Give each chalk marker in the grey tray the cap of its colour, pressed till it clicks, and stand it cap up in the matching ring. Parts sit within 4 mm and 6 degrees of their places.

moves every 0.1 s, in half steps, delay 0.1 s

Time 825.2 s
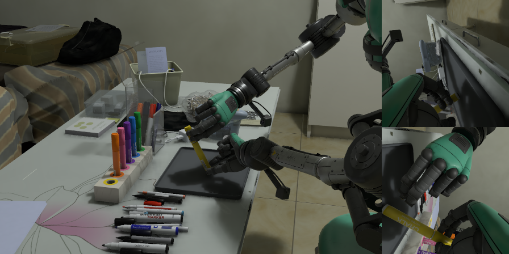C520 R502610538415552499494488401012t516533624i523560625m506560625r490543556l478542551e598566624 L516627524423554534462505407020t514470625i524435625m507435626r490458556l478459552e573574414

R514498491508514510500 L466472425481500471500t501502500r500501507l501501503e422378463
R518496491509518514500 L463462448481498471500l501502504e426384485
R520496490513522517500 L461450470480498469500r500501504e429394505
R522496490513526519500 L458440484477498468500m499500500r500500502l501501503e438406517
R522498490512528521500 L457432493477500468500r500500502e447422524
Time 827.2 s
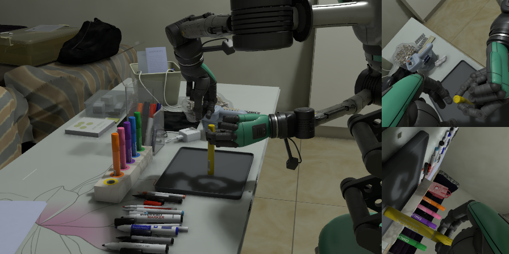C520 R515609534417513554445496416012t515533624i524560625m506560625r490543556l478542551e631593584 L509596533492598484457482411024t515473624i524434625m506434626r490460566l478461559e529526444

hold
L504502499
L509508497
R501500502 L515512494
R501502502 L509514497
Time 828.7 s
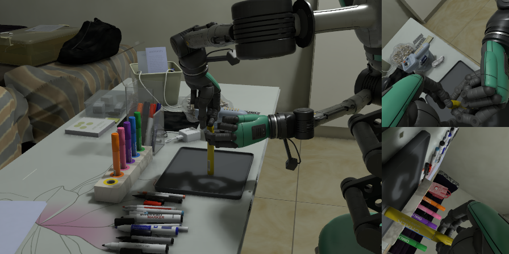C520 R515609534417512554445496416012t514534624i524560625m507562625r490543556l478542551e631592584 L511601533492599486457484411020t515473625i523442623m506434626r490460566l478461559e529529444

Li502484504
Rt503513496i498491497m500492497 L497514493i502483504e500494500
Rt503512496 L497496493i502482504
Rt503511497i498492498m500493498 L495476487i502482504
Rt502512497i498493498m500495498 L489462476i502485503
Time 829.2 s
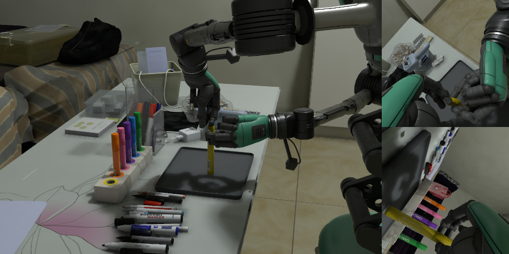C520 R515609534417512554445496416012t516533624i524559625m506560625r490543556l478542551e631592584 L511600532492599485457483411023t515473625i523435625m506434626r490460566l478461559e529528443

Rt502512497i499494498m500496498 L478454457i500499500
L468464431i499509498e515482448
R499494498 L461478412500496500500i499512498e519488437
R499476498t502511497 L462492403502490499500e527494428
R493456494 L469502400504484499500e533502424
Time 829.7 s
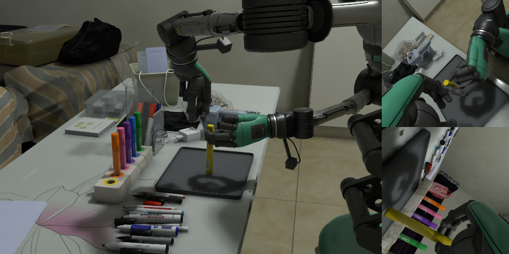C520 R514608534417513554445496416012t516533624i524560625m507560625r490543556l478542551e631593584 L504592517492598485459483410025t515473625i524431626m506434626r490460566l478461559e532524433

R476448481 L479512397506476498500e543506420
R453454464m499496499 L485522397506472500500e551510419
R434470448e427516453 L487526396506468500500e556510421
R422488439e398512466 L487530396506468500500e559510429
R417494437e383502473 L488528398508466499500e561510435
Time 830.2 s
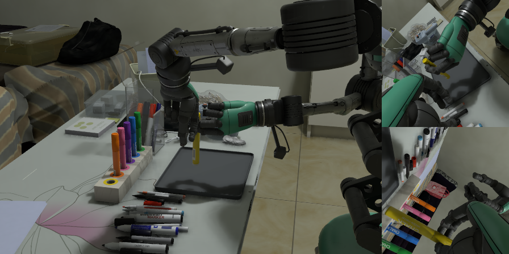C520 R504598526417512554445496417012t516532624i524560625m506560625r490543556l478542551e623595577 L499596490496599489481488403024t515473625i524434626m506434626r490460566l478461559e543525412

R415492438e395494460 L488526398508466499500e562508443
R417492437e414490442 L489526397508468499500e560508450
R417494437e421484436 L489528397508468499500e559506457
R417494437e408472449 L488526398508468499500
R416494442497498499500e392456468 L489524402506468500500
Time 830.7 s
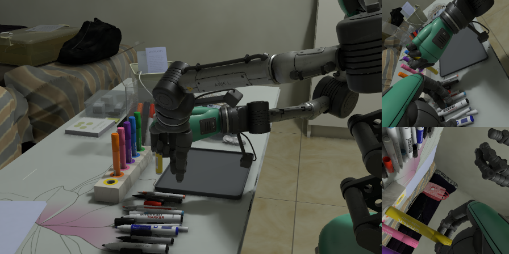C520 R482597510417512555445496417012t516532624i524560625m506560625r490543556l478542551e597594565 L496603464499600496510496401024t515473625i524434626m506434626r490460566l478461559e559527398

R409498457e385444483 L489522414506472500500
R409504479e395438492 L493518430504478500500
R419508507e416444504 L495512453502486499500
R436508522e441454513 L497506474502492499500
R458508524e463470514 L499502492500496500500
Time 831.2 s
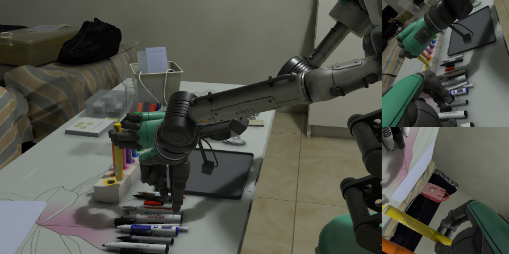C520 R460597504417512554445496417012t516532624i524560625m506560625r490543556l478542551e571580560 L493608446500600500530500404024t515473625i524434626m506434626r490460566l478461559e569528392

R477506517e480484510
R490502508500500500500t500511497i499494498m500496498e491494505
hold
hold
hold
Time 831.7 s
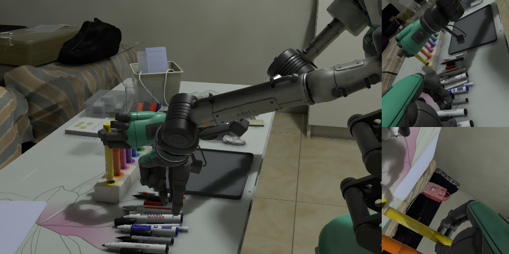C520 R456598506417513554445496416012t515532624i524560625m506561625r490543556l478542551e566576562 L493608446500600500531500405024t515473625i524434626m506434626r490460566l478461559e569528392

hold
R502502499
R502506499
R504508499e495494504
Re490492508
R501502502
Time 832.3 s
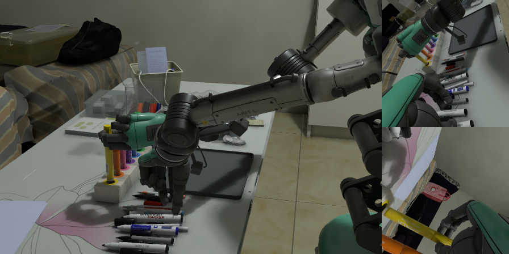C520 R456599506417513554445496416012t515533624i524560625m506561625r490543556l478542551e566576562 L493608446500600500531500405024t515473625i524434626m506434626r490460566l478461559e569528392

R500506500e493492503
R500508500e491490503
R500506500e491490503
R502508499e494494502
R500508500e494492500
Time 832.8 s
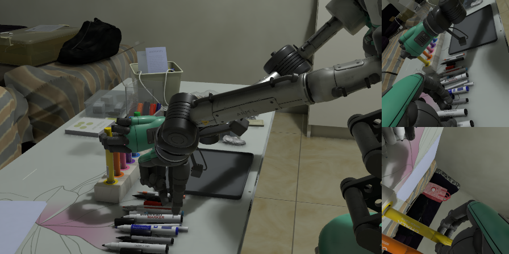C520 R456601506417513554445496416012t515533624i524560625m506561625r490543556l478542551e563574563 L493608446500600500531500405024t515473625i524434626m506434626r490460566l478461559e569528392

R500510500e494492500
R500510500e493492498
R502512499e495494498
R502510499e495494498
R500512500e495494498
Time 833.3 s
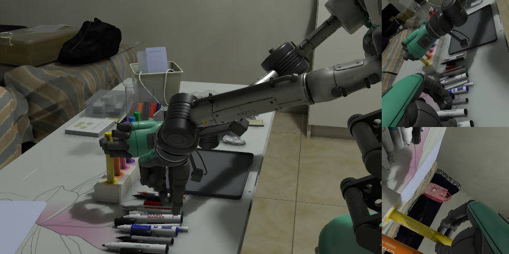C520 R456603506417513554445496416012t515533624i524560625m506561625r490543556l478542551e562572563 L493608446500600500531500405024t515473625i524434626m506434626r490460566l478461559e569528392

R500512500e494492496
R500512500e495494498
R500510500e499496496
R500510500
hold
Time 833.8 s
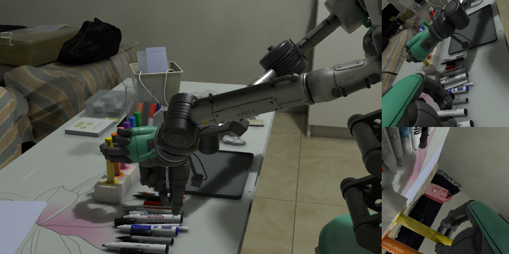C520 R456607506417513554445496417012t515533624i524560625m506561625r490543556l478542551e561570562 L493608446500600500531500405024t515473625i524434626m506434626r490460566l478461559e569528392

hold
R500500500
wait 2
Rt501508498i499496499m500497499
Rt500503500i500499500m500499500
Rt500499500i500501500m500501500
Rt500499500i500501500m500501500
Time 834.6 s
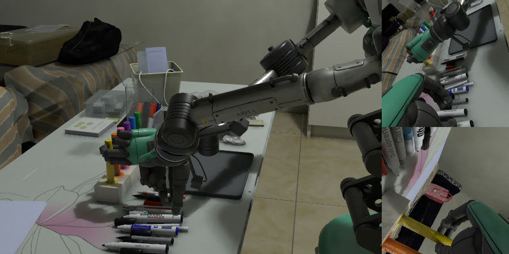C520 R456607506417513554445496417013t515532624i523560625m506561625r490543556l478542551e561570561 L493608446500600500531500405024t515473625i524434626m506434626r490460566l478461559e569528392

Rt500498500i500502500m500502500
Rt500498500i500503500m500503500
Rt500496500i500505500m500505500r500499501l500499501
Rr500500503l500500503
Ri500503500r500498506l500499504
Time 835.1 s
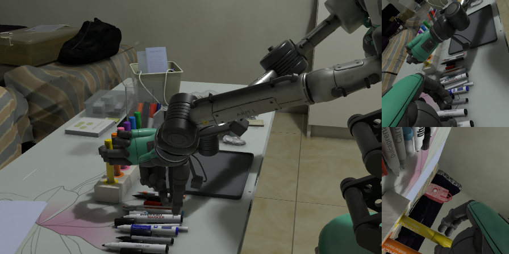C520 R456608506417513554445496417022t515528625i524565625m506566625r490543557l478542552e561570561 L493608446500600500531500405024t515473625i524434626m506434626r490460566l478461559e569528392

Ri500502500r500499504l501498506
R504498499r500497504
R516498492r500498503l500499502e498498505
R530496482r500499503l500500502e496498508
R543490473r500500502e501502508
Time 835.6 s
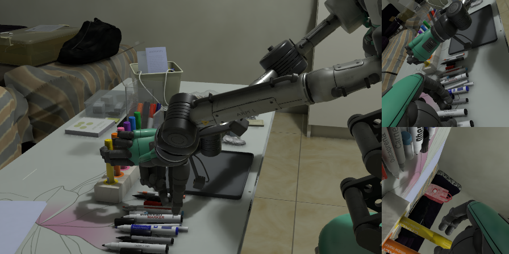C520 R458607505417513554445496416025t515527625i524567625m506567625r490539563l478540558e561570562 L493608446500600500531500405024t515473625i524434626m506434626r490460566l478461559e569528392

R554484467r500500502
R562470460r500500502l501499501
R564456459
R560454461
R550462468
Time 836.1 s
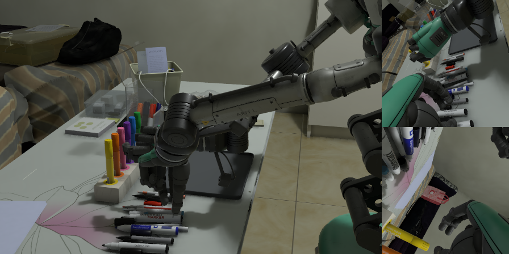C520 R471601497417513554445496416025t515527625i524567625m506567625r490540566l479539560e562572564 L493608446500600500531500405024t515473625i524434626m506434626r490460566l478461559e569528392

R535472479
R523482487
hold
R503496497
Re494494500
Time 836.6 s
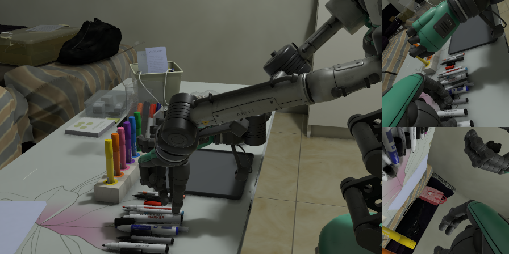C520 R479595491417513554445496416025t515527625i524567625m506567625r490540566l479539560e564574563 L493608446500600500531500405024t515473625i524434626m506434626r490460566l478461559e569528392

hold
hold
hold
hold
hold
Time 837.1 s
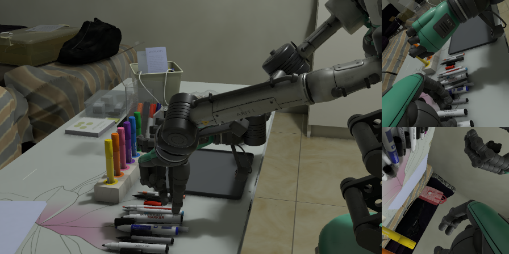C520 R479595491417513554445496416025t515527625i524567625m506567625r490540566l479539560e563573563 L493608446500600500531500405024t515473625i524434626m506434626r490460566l478461559e569528392

hold
hold
hold
hold
hold
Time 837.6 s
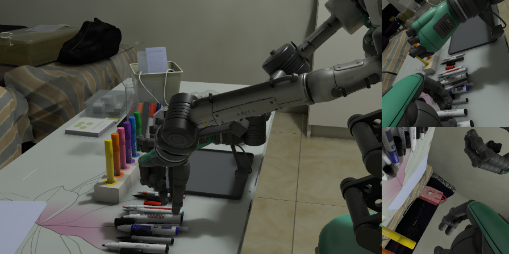C520 R479595491417513554445496416025t515527625i524567625m506567625r490540566l479539560e563573563 L493608446500600500531500405024t515473625i524434626m506434626r490460566l478461559e569528392

done
